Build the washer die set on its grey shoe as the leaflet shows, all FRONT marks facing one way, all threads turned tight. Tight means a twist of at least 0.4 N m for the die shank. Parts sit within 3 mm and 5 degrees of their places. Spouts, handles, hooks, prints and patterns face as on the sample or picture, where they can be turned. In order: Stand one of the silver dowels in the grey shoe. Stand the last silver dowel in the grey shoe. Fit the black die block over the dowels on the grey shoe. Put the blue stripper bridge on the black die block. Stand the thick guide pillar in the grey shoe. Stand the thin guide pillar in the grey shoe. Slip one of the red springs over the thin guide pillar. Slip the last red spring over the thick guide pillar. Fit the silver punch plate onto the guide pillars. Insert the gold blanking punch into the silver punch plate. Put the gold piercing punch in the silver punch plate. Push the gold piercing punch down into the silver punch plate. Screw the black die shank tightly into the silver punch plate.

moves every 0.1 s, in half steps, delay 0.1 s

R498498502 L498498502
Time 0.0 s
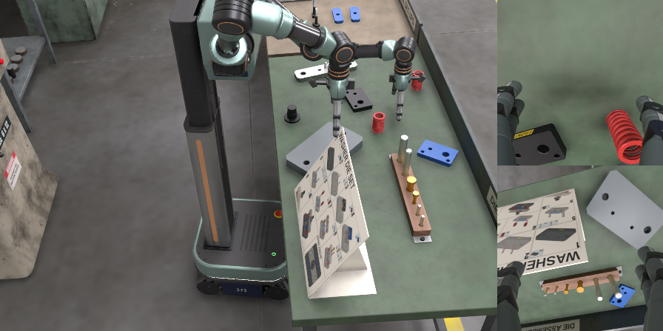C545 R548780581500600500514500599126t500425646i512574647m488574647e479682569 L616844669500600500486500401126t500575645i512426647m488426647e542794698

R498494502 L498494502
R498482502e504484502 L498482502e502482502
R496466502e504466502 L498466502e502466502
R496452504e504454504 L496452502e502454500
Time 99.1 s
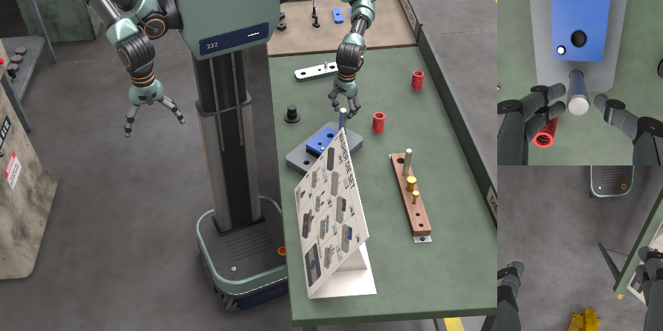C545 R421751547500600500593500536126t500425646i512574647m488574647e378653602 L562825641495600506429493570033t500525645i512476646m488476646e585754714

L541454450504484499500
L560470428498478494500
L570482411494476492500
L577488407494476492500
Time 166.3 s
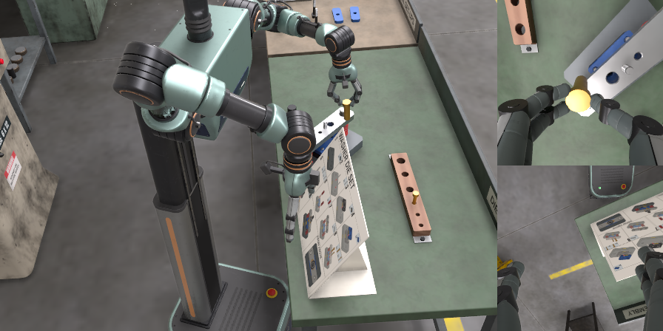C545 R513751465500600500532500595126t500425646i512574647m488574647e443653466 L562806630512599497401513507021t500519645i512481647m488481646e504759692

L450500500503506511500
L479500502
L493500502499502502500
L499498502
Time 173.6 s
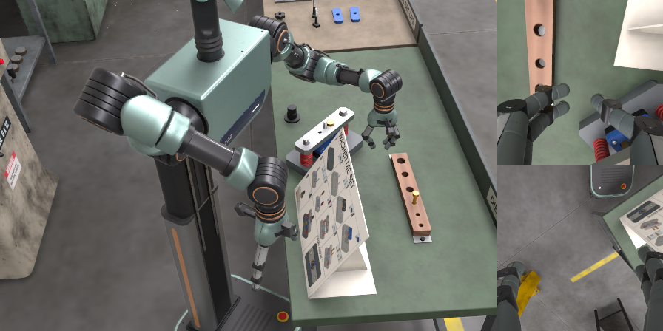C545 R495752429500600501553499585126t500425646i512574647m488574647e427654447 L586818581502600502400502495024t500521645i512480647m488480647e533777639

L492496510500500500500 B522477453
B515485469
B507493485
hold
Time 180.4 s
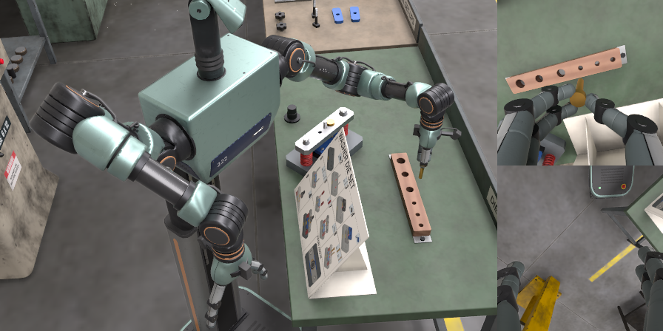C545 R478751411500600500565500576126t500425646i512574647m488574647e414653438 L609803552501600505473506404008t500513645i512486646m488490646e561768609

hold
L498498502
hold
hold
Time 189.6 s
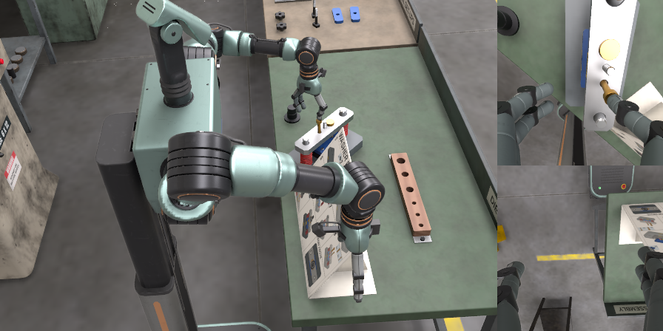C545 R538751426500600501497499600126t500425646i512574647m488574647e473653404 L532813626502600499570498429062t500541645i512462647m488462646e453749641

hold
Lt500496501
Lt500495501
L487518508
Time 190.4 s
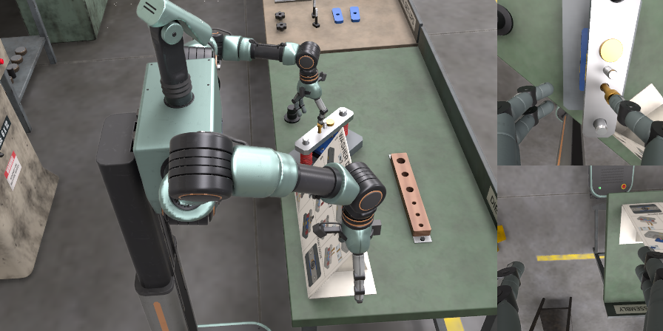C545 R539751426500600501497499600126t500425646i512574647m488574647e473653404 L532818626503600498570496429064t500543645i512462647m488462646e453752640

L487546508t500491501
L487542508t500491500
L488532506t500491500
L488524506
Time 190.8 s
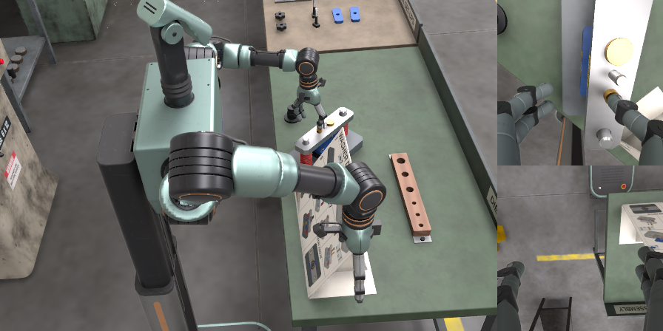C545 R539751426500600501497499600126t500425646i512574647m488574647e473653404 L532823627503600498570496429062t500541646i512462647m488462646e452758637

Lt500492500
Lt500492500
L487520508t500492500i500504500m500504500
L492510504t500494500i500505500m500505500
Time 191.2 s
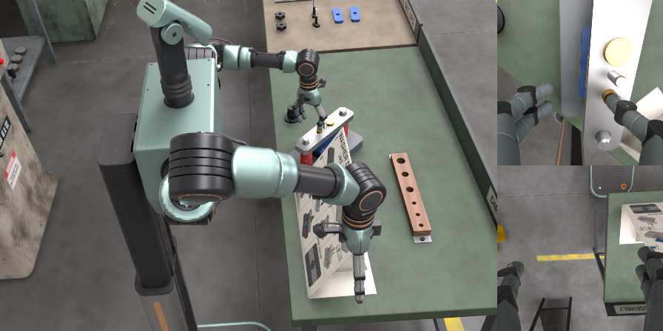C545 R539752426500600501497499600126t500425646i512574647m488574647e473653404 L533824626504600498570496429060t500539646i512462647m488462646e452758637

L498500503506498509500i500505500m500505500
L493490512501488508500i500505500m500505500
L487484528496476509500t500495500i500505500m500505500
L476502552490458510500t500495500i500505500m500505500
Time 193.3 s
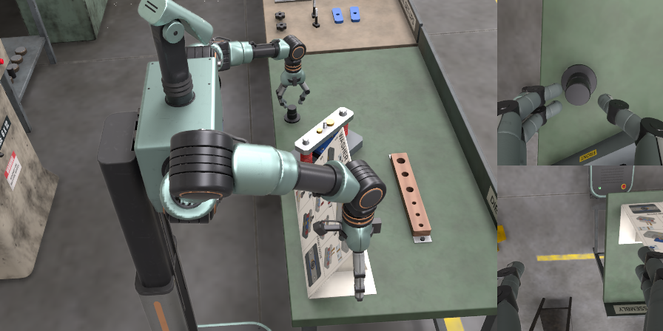C545 R539751427500600500497500600126t500425646i512574647m488574647e473653404 L520841677497600500599503512041t500529646i512472646m488471647e457759636

L496534495
L496546495
L497544498
L498536499
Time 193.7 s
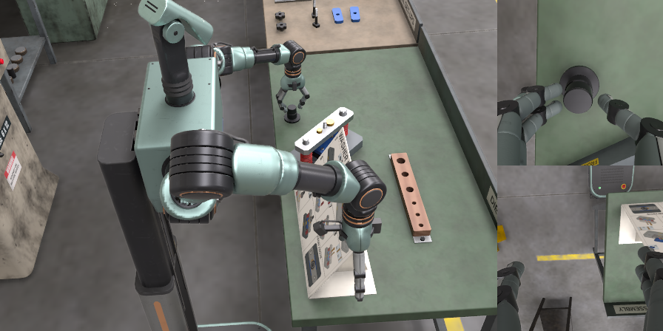C545 R539751427500600500497500600126t500425646i512574647m488574647e473653404 L519847676497600500599503512041t500529646i512472646m488471647e459763634

L497524498
L498510496
hold
hold
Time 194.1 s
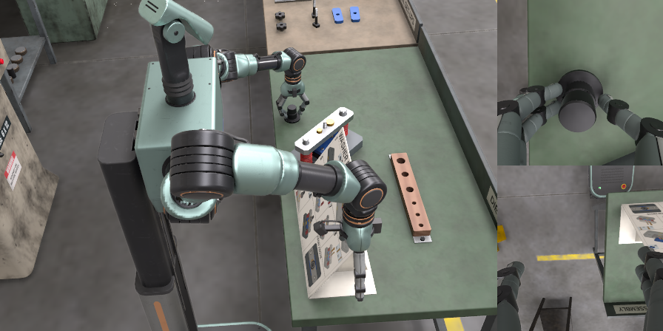C545 R539751427500600500497500600126t500425646i512574647m488574647e473653404 L519853676497600500599503512041t500529646i512472646m488471647e462766631

hold
Lt500495500i500504501m500505500
Li500505501m500506500
Lt500494500i500505500
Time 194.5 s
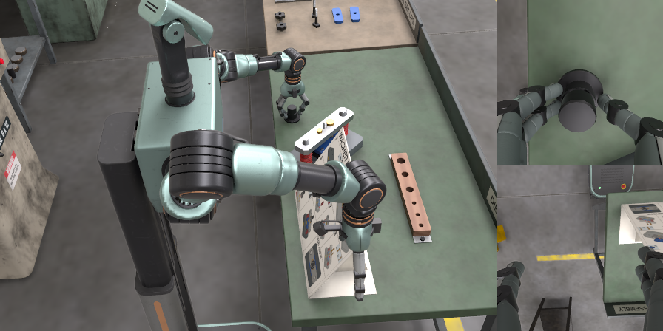C545 R539751427500600500497500600126t500425646i512574647m488574647e473653404 L519853676497600500599503512038t500528646i512473647m488473647e462766631

Lt500494500i500506500m500506500
Lt500499500i500506500m500501500
Lt500496499i500504499m500504499
Lt500489496i500508497m500509497
L498498499t500482493i500512495m500514495
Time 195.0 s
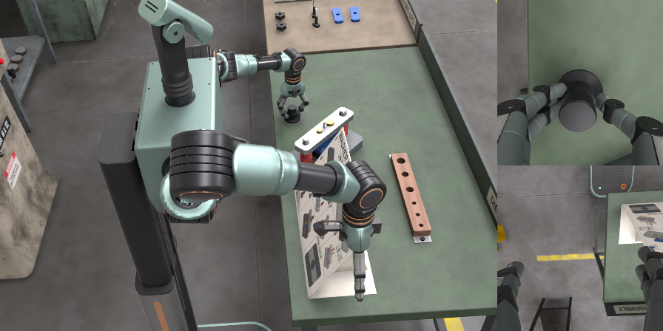C545 R539751427500600500497500600126t500425646i512574647m488574647e473653404 L519853676497600500599503512032t500525646i512477648m488476647e462766631

Lt500486495i500509497m500510497
hold
Lt500488496
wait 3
L500468497
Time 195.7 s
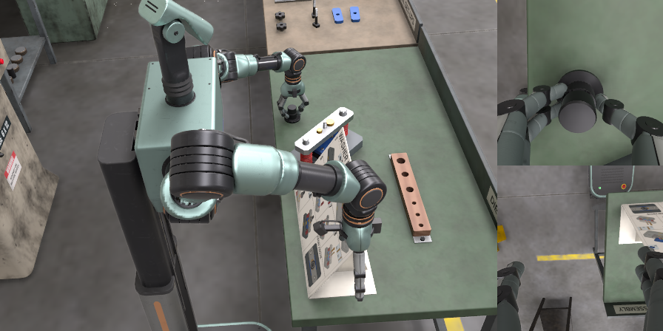C545 R539751427500600500497500600126t500425646i512574647m488574647e473653404 L519854676497600500599503512029t500524645i512478647m488477647e462766631

L502434494500504500500
L510402477501510498500t500487496i500509497m500511497
L519384452500516500500t500485495i500511497m500512496
L531384426500522500500t500483494i500512496m500513496
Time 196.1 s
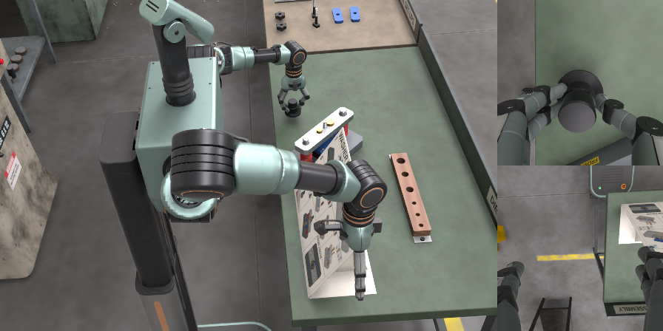C545 R539751427500600500497500600126t500425646i512574647m488574647e473653404 L520846676497600500599503510029t500524645i512478647m488477647e457760636

L539398412500524500500i500513496m500514496
L545412399498524499500
L548424396497524500500
L553434390499526502500
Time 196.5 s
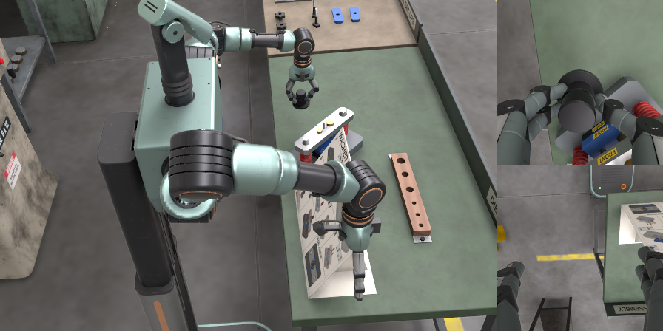C545 R539751427500600500497500600126t500425646i512574647m488574647e473653404 L528823658497600501600503493029t500523645i512478647m488477647e454747642

L553446389500526500500
L551458388500528500500
L547468393500530500500
L535490419500524500500
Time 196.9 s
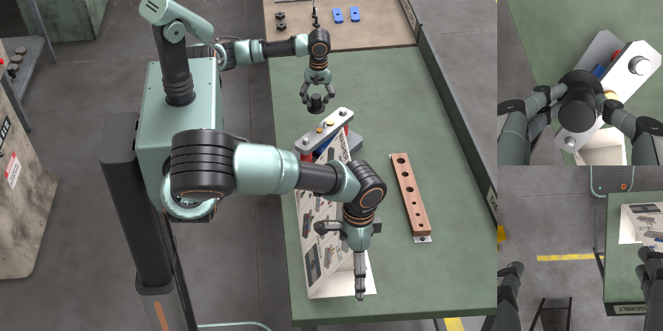C545 R539751427500600500497500600126t500425646i512574647m488574647e473653404 L539812638497600501597503477029t500523645i512478647m488477647e462761634

L520508453500516500500
L506512479
L498504493498504499500
hold
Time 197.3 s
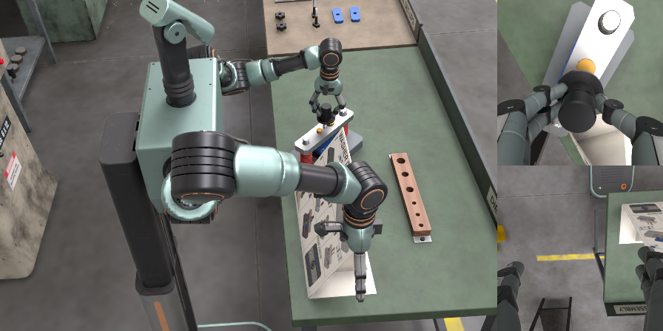C545 R539751427500600500497500600126t500425646i512574647m488574647e473653404 L546812623497600502592504462029t500523645i512478647m488477647e470773624

hold
hold
hold
hold
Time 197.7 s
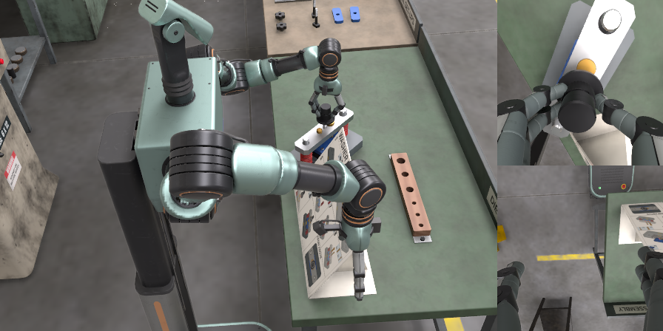C545 R539751427500600500497500600126t500425646i512574647m488574647e473653404 L545812624497600501592503461029t500523645i512478647m488477647e470773624

hold
hold
hold
L496502499499500502500
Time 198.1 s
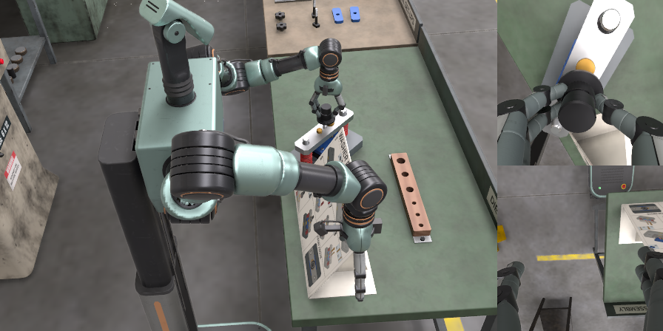C545 R539751427500600500497500600126t500425646i512574647m488574647e473653404 L546812623497600501592503461029t500523645i512478647m488477647e470773624

L494508501
L496512499
L497514500
L497514498
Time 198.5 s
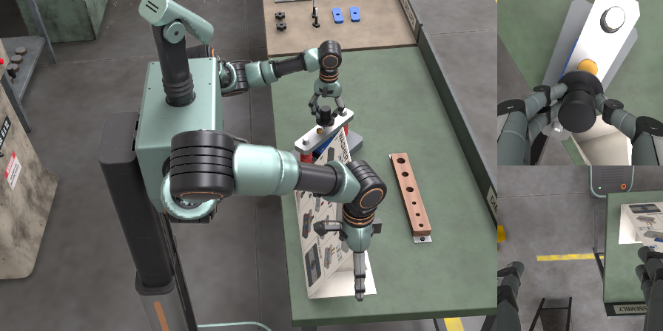C545 R539751427500600500497500600126t500425646i512574647m488574647e473653404 L545815624497600501592503461029t500523645i512478647m488477647e469773624

L497512498
L497506498
hold
hold
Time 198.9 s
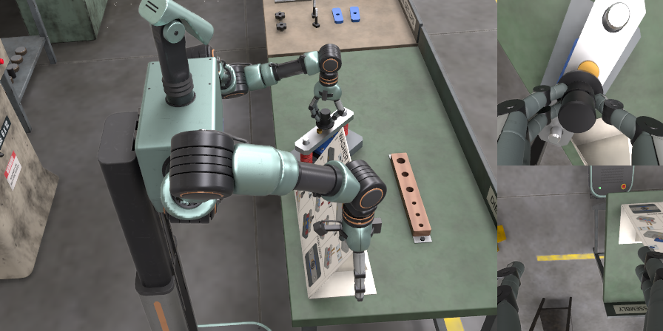C545 R539751427500600500497500600126t500425646i512574647m488574647e473653404 L545818624497600501592503461028t500523645i512478647m488477647e469775622

L498498499
L498498499500502500500
L497496498500516497500t500485494i500511496m500513495
L496496499498534493500
L496496499498566493500t500486495i500510497m500512496
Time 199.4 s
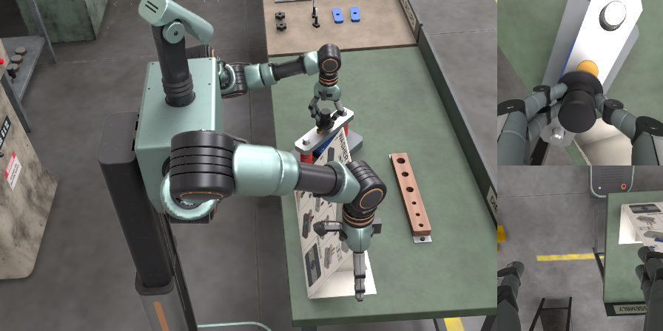C545 R539751427500600500497500600126t500425646i512574647m488574647e473653404 L545818624498600501589502454028t500523645i512478647m488477647e469774623

L497494498500592497500
L497494498501608498500t500486496i500509498m500511497
L497496498501610498500
L497496498498612499500
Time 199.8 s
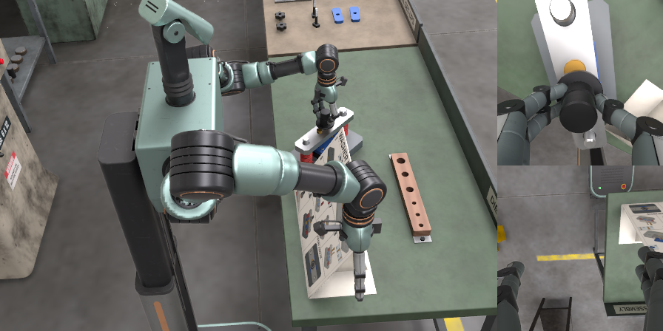C545 R539751427500600500497500600126t500425646i512574647m488574647e473653404 L545818623500600501543501410029t500524645i512478646m488477646e467773624

L496496499498612499500
L496496499500610500500
L496496499501612498500t500487495i500509497
L496496499500610500500m500511497
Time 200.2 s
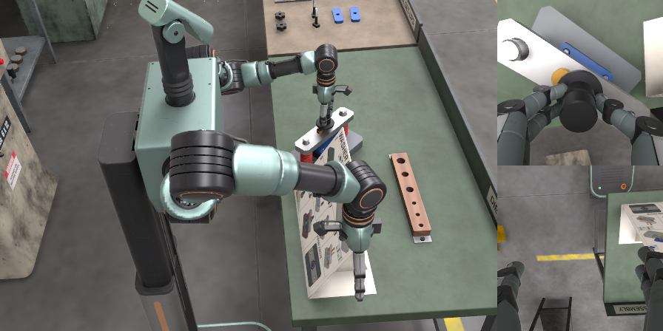C545 R539751427500600500497500600126t500425646i512574647m488574647e473653404 L545818623500600500465500406029t500524646i512478647m488477647e466773625

L497496500500610500500
L497496500500612500500
L497496500500610500500
L497496500500610500500
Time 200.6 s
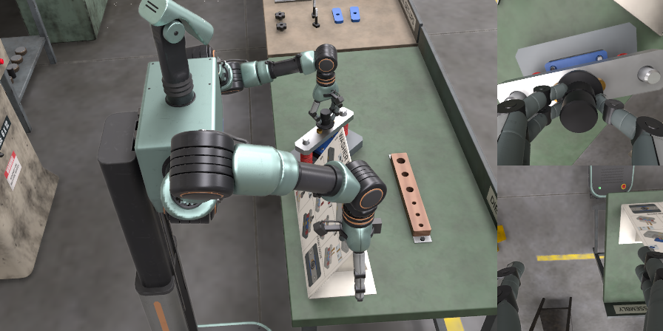C545 R539751427500600500497500600126t500425646i512574647m488574647e473653404 L544818624500600500409500459029t500524645i512478646m488478647e466773625

L497496500500610500500
L497496500500612500500
L497496500500610500500
L499496502500612500500
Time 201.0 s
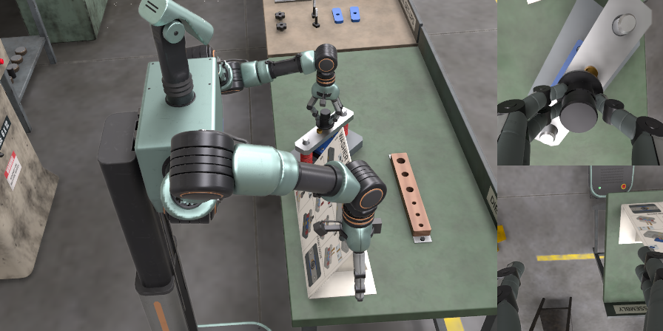C545 R539751427500600500497500600126t500425646i512574647m488574647e473653404 L544818624500600500407500537029t500524645i512478646m488478647e466773625

L499496502501608498500
L499496502501612498500
L500496500500612500500
L500496500500610500500
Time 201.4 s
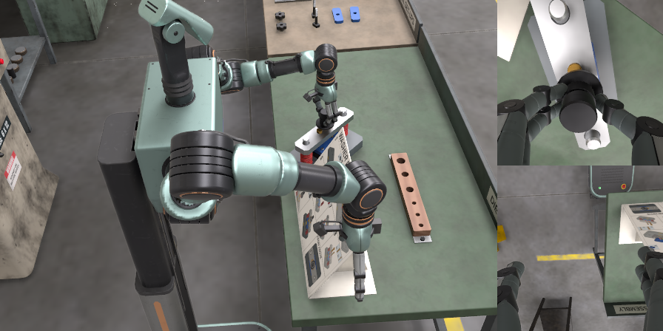C545 R539751427500600500497500600126t500425646i512574647m488574647e473653404 L544818624500600500453500588029t500524645i512478646m488477647e466772625

L500496500500610500500
L500496500501610498500
L501496498501610498500
L500496497501610498500
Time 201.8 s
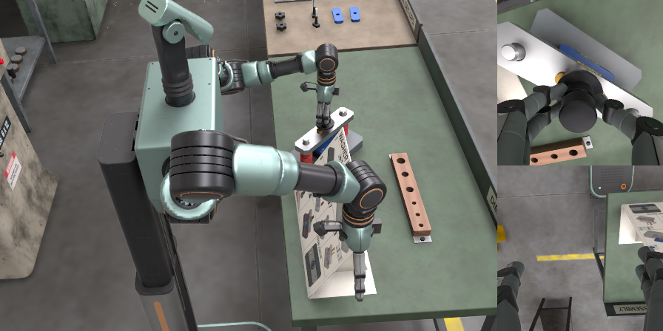C545 R539751427500600500497500600126t500425646i512574647m488574647e473653404 L545818624499600500529501596029t500523645i512478646m488477647e467773625

L500496497500610500500
L500496497500610500500
L500496497501602498500
L498496499500568497500
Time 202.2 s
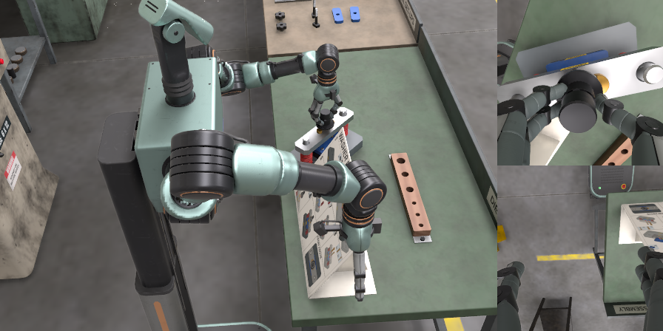C545 R539751427500600500497500600126t500425646i512574647m488574647e473653404 L545818624499600500593501538029t500523645i512478646m488477647e467773624

hold
L498496499500506500500
hold
hold
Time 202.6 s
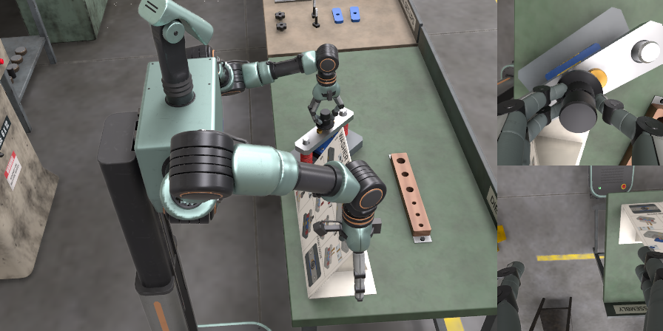C545 R539751427500600500497500600126t500425646i512574647m488574647e473653404 L545818624499600500598501518029t500523645i512478646m488477647e467773624

L498498499501498498500t500490497i500507498m500508498
L498498499501494498500t500497499i500502499m500503499
L498498499500488500500t500501500i500499500m500499500
L498498499500478500500t500502500i500498500m500498500
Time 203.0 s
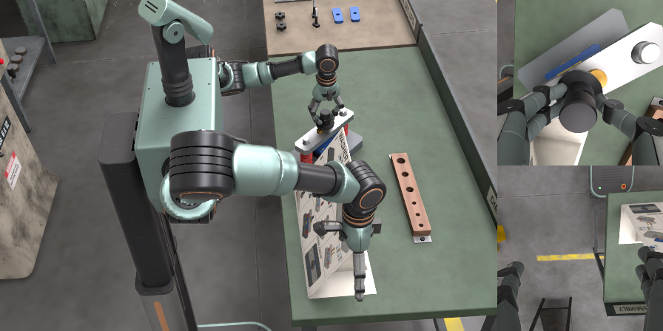C545 R539751427500600500497500600126t500425646i512574647m488574647e473653404 L545818624500600500598500521030t500524645i512477646m488476647e467773624

L498498499500444500500t500503500i500497500m500497500
L497498500500408500500t500504500i500496500m500497500
L497498500500390500500
L496498499500388500500i500498500
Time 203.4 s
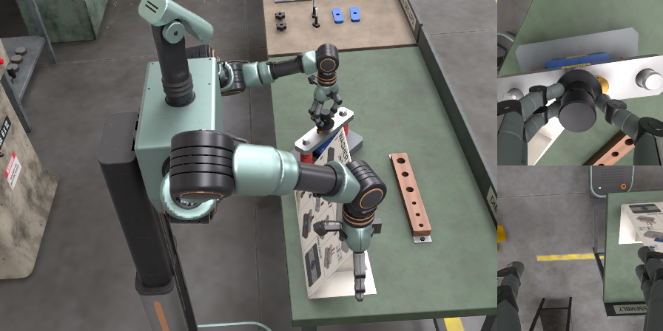C545 R539751427500600500497500600126t500425646i512574647m488574647e473653404 L545818624500600500578500563037t500527645i512473647m488473647e467773624

L496498499500386500500
L494498501500388500500
L494498501500388500500
L496498499500386500500
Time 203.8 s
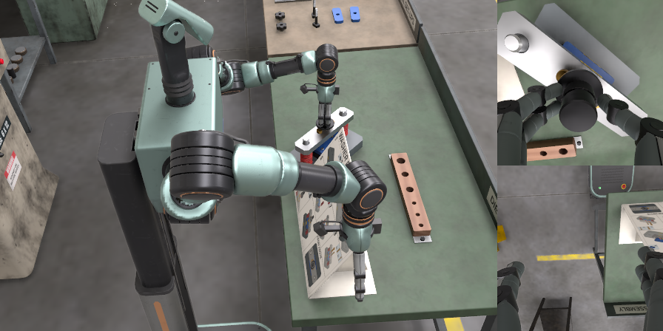C545 R539751427500600500497500600126t500425646i512574647m488574647e473653404 L545818624500600500507500600040t500529645i512472647m488472647e466773625

L496498499500386500500
L496498499500388500500
L496498499500386500500
L497498498499388502500
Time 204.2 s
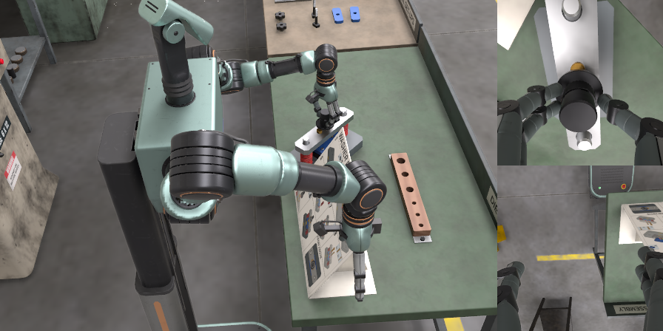C545 R539751427500600500497500600126t500425646i512574647m488574647e473653404 L544818624500600500432500573040t500529645i512472647m488472647e466773625

L497498498500388500500
L497498498500384500500
L497498498500386500500
L497498498500384500500
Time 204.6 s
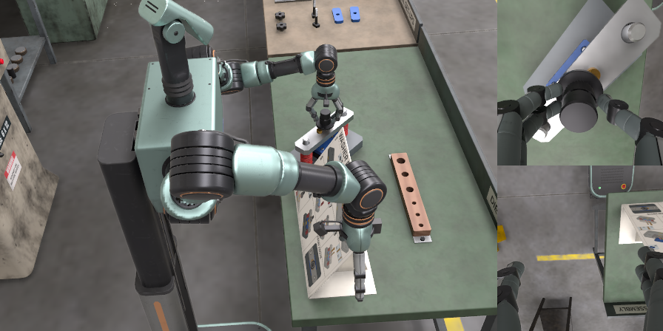C545 R539751427500600500497500600126t500425646i512574647m488574647e473653404 L544818624500600500400500501040t500529645i512472647m488472647e466773625

L500498497500384500500
L498498499500386500500
L498498499500388500500
L498498499500386500500
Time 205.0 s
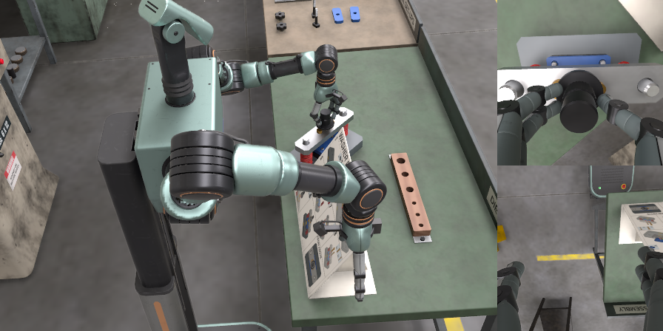C545 R539751427500600500497500600126t500425646i512574647m488574647e473653404 L544818624500600500431500428040t500529645i512472647m488472647e466773625

L500498497500386500500
L498498499500386500500
L498498499500386500500
L498496499500388500500
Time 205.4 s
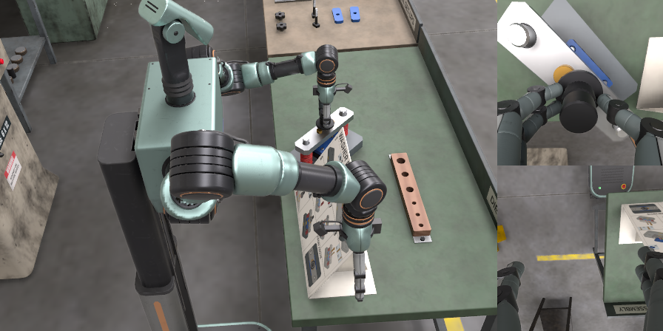C545 R539751427500600500497500600126t500425646i512574647m488574647e473653404 L545818623500600500506500400040t500529645i512472647m488472647e466773624

L500496500500388500500
L500498500500386500500
L500498500500388500500
L498498499500396500500
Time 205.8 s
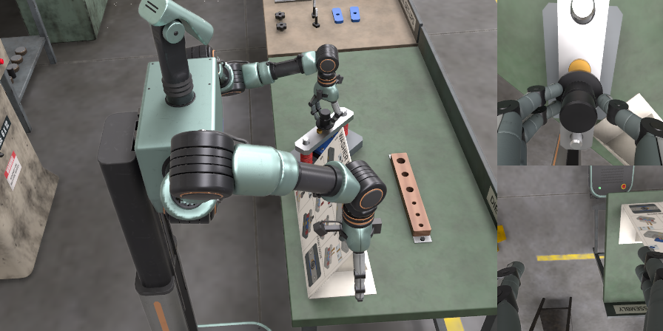C545 R539751427500600500497500600126t500425646i512574647m488574647e473653404 L545818624500600500577500436040t500529645i512472647m488472647e467773624

L497498500500432500500
L497498500500474500500
hold
hold
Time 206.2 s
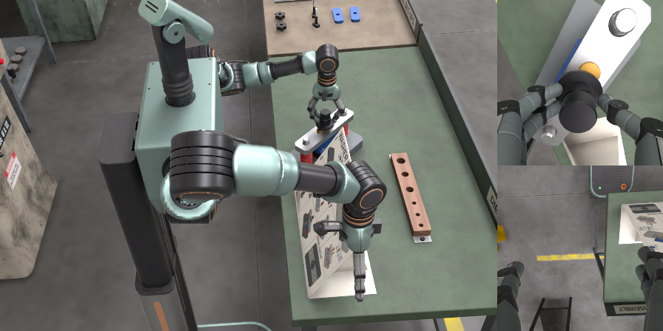C545 R539751427500600500497500600126t500425646i512574647m488574647e473653404 L545818624500600500596500472040t500529645i512472647m488472647e467773624

Lt500496500i500504500m500505500
L498498499501502498500t500495500i500505500m500506500
L497498498501506498500t500495500
L497498498500508500500t500495500i500501500m500501500
L498498499500512500500t500498500
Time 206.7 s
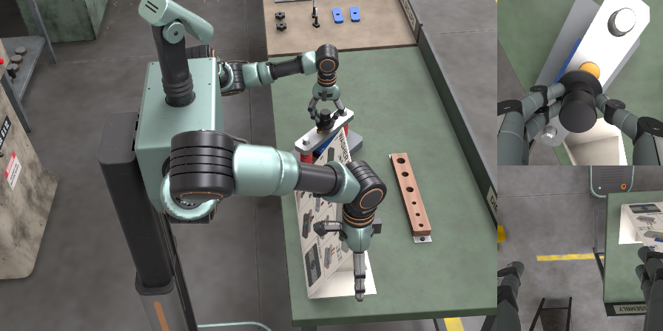C545 R539751427500600500497500600126t500425646i512574647m488574647e473653404 L545818624500600500595500470033t500525645i512475647m488475647e467773624

L498498499500522500500t500495499i500504499m500505499
L498498499500556500500t500491497i500509498m500510497
L496498499500592500500t500487495i500512497m500513496
L497498498500610500500i500510497
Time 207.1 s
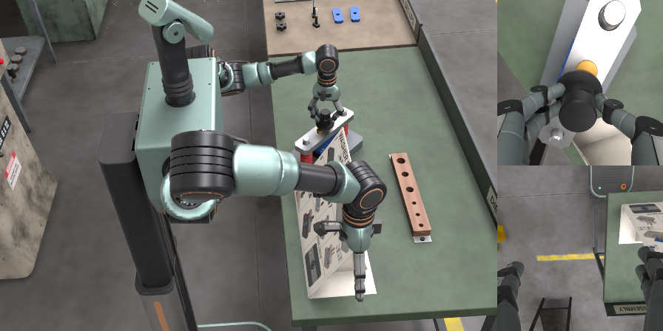C545 R539751427500600500497500600126t500425646i512574647m488574647e473653404 L545818624500600500587500451030t500523646i512476647m488476647e467773624

L497498498501612498500m500513496
L496498499501612498500t500491498i500506499m500510498
L496498499500614500500
L496498499500616500500
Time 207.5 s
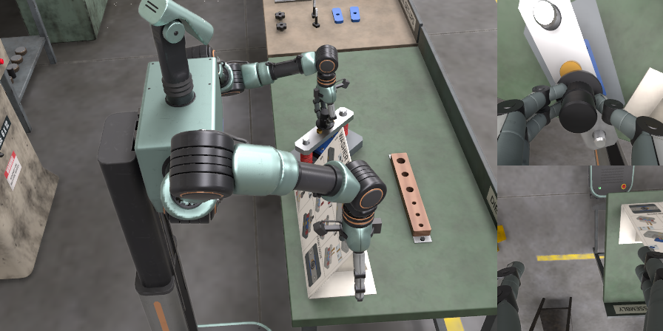C545 R539751427500600500497500600126t500425646i512574647m488574647e473653404 L545818623500600501526501403029t500523645i512477646m488476647e466773624

L496498499500612500500t500491497
L497498500500612500500
L497498500500614500500
L497498500500616500500
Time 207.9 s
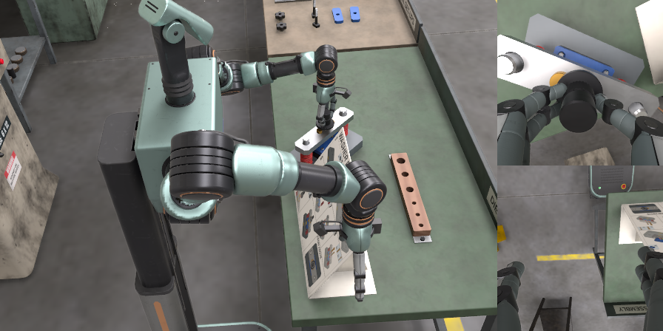C545 R539751427500600500497500600126t500425646i512574647m488574647e473653404 L544818623500600500447500415029t500523646i512477647m488477647e466773625

L497498500500616500500
L497498500500614500500
L497498500500614500500
L497498500500614500500
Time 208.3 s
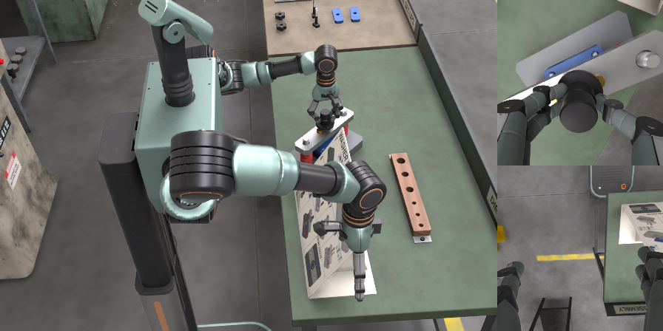C545 R539751427500600500497500600126t500425646i512574647m488574647e473653404 L544818624500600500402500481029t500524646i512478647m488477647e466773625

L497498500500616500500
L499498502500614500500
L499498502500614500500
L499498502500614500500
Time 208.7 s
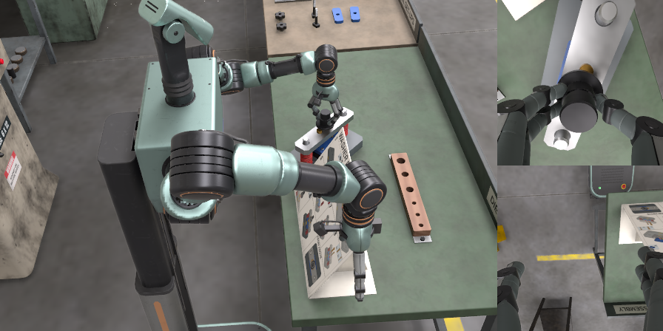C545 R539751427500600500497500600126t500425646i512574647m488574647e473653404 L544818624500600500419500559029t500524645i512478647m488477647e466773625

L499498502498614499500
L500498500498614499500
L500498500501614498500
L500498500501614498500
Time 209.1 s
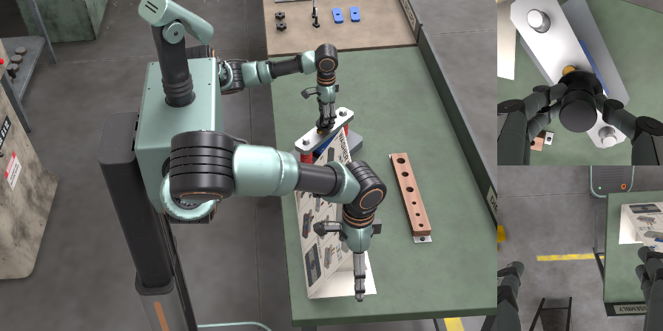C545 R539751427500600500497500600126t500425646i512574647m488574647e473653404 L544818624500600499478501597029t500523645i512478647m488477647e466773625

L500498500501612498500t500490497i500506498
L500498497500614500500m500509497
L500498497500614500500
L500498497500616500500
